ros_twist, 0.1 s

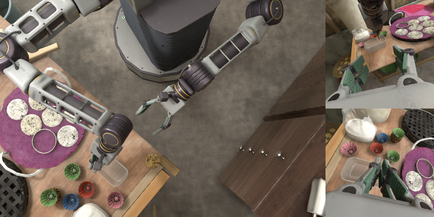R 526 -575 120, 21 -62 -75, -95 -32 0, 7. L 492 -338 150, 14 -88 -46, -99 -15 0, 77. Camera 560 -324 1061, -9 5 -99, 52 86 0

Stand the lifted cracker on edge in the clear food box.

right_twist: {linear: {x: 0.007, y: 0.000, z: -0.128}, angular: {x: 0.00, y: 0.00, z: 0.00}}
right_gripper: {position: 0.007}
left_twist: {linear: {x: 0.000, y: 0.000, z: 0.000}, angular: {x: 0.00, y: 0.00, z: 0.00}}
left_gripper: {position: 0.077}
